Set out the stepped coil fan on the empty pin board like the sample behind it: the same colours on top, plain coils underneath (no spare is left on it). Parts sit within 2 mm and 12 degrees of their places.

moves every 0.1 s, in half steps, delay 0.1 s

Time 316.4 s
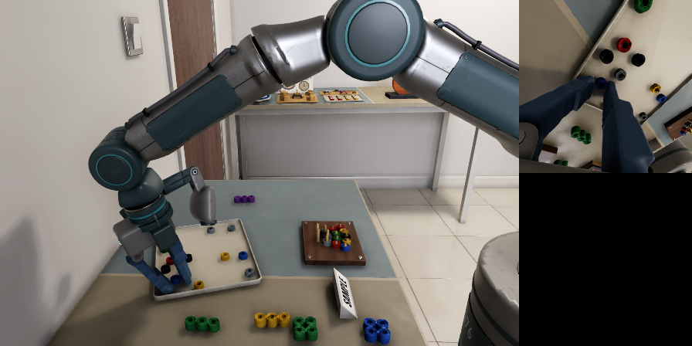C522 R461603388521597513581475553019e534501373

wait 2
R502500501500500500495
hold
R502500501500500500493
hold
R504492502
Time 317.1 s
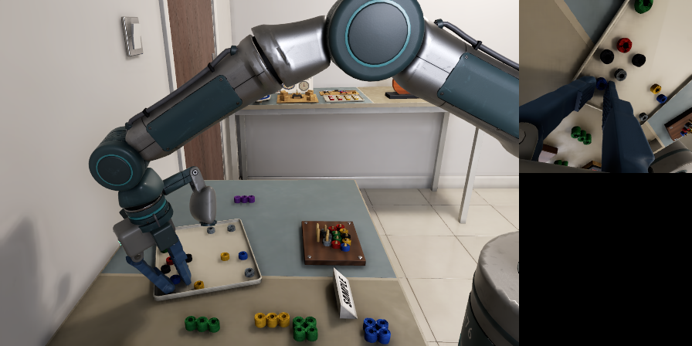C522 R461604388521597513581476553017e533501373

R504480502
R515464506500498500506
R536452514500494500500
R564450525500490500500
R590456535500484500500
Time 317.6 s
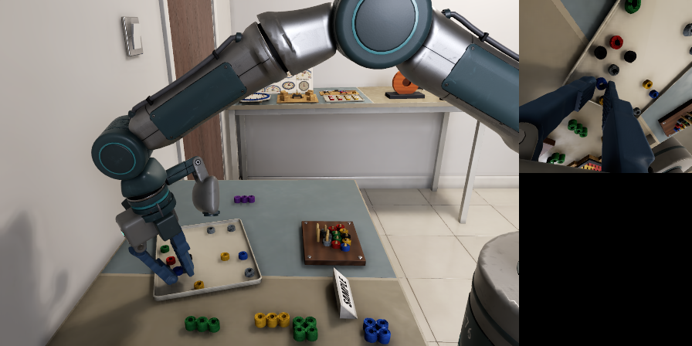C522 R463598389520597514580475555017e537495373

R607466543500482500500
R612474547500480500500
R613480546501480498500
R614484547501480498500
R614486545501482498500
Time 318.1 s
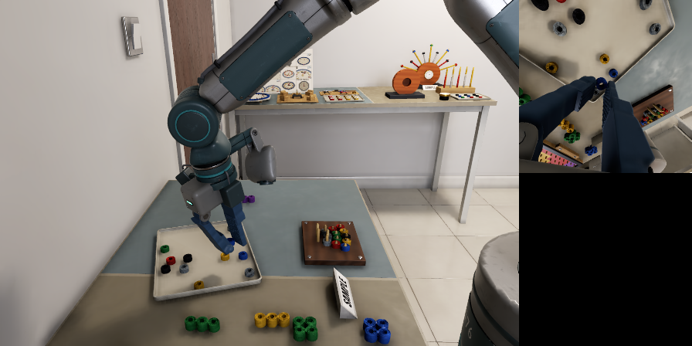C522 R488591400517597517571476567017e555475376

R615490546501482498500
R615494545500480497500
R613496546500480497500
R609500544500480500500
R603506541500482500500
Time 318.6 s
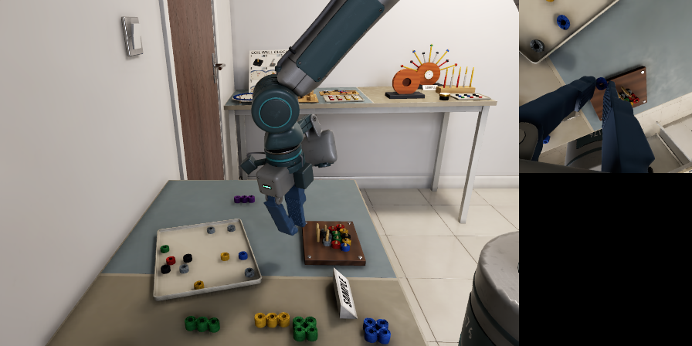C522 R516589411515597519558476578017e574462379

R584510531502484499500
R555514520502488499500
R528512511
hold
R503500500
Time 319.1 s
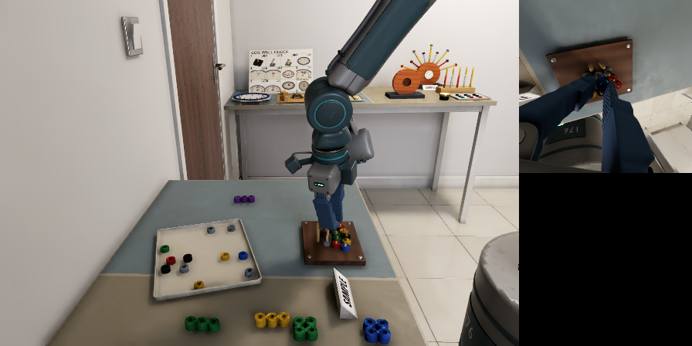C522 R534592418512597521548476584017e584458381

R500498497
hold
hold
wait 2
R500498497
hold
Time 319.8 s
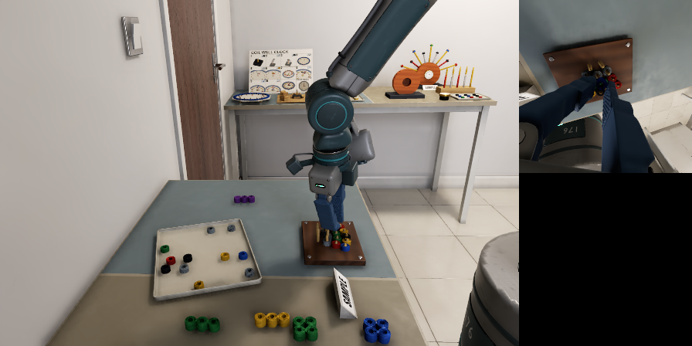C522 R534592418512597521549475584017e584458381

hold
hold
R503508500
R503516500
R502520499
R502516499
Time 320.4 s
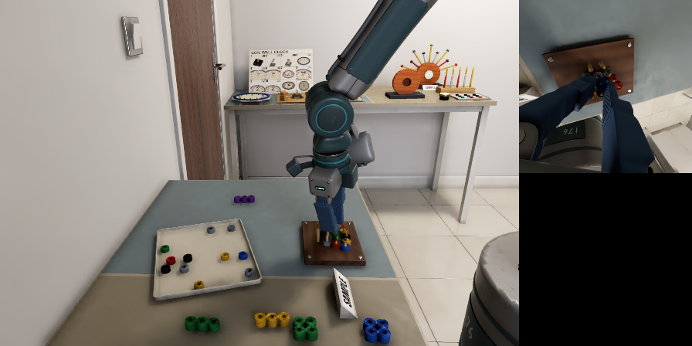C522 R534594418512597521549476584017e582458382

R502508499
hold
hold
R502498499500500500510
hold
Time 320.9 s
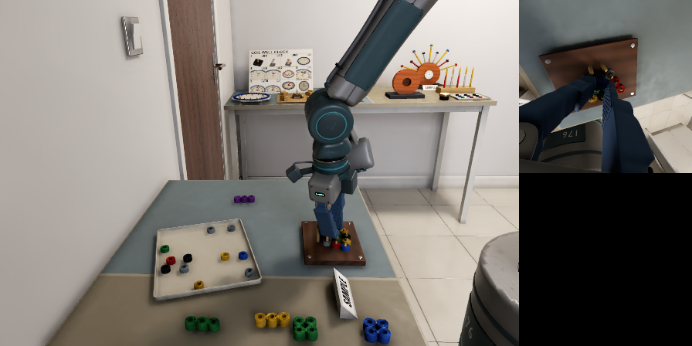C522 R534597418512597521549476584017e581459382

hold
R502500499
R500494497
R500482497500498500497
R486472495
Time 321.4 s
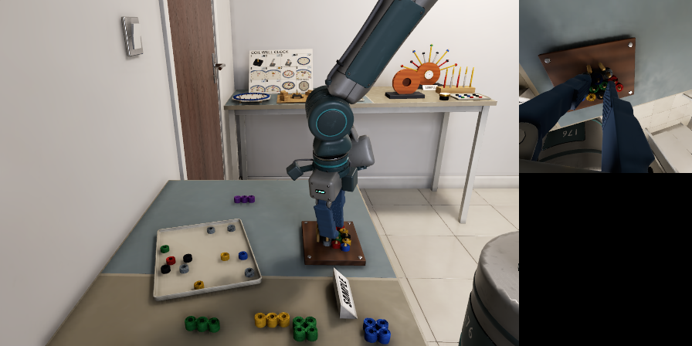C522 R534595419512597521549476584027e581459382

R464466491500496500500
R436470486502490499500
R416480481502486499500
R402488479500484500500
R397494480498482501500
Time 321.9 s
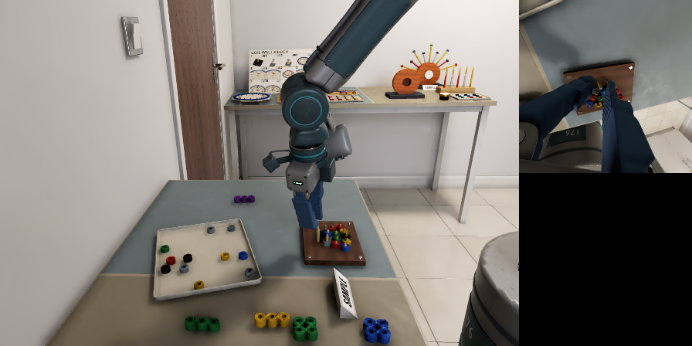C522 R521589416511597523542475587019e579459380

R397498480498482501500
R399504478501482502500
R399508478501482502500
R399512479501482502500
R403518479499482503500
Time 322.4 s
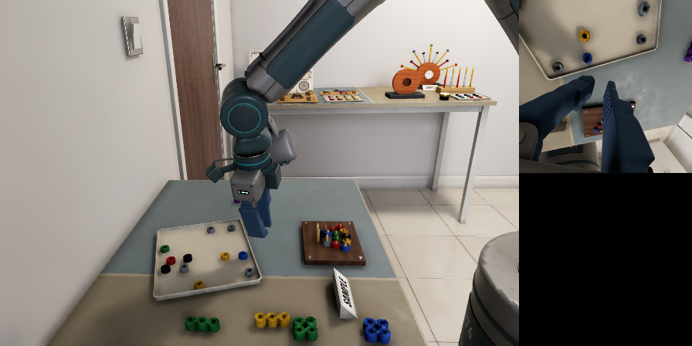C522 R495590410508597524528475593019e564468379

R411526482499482503500
R433530486499484503500
R460528492501488502500
R484518496
R498508499
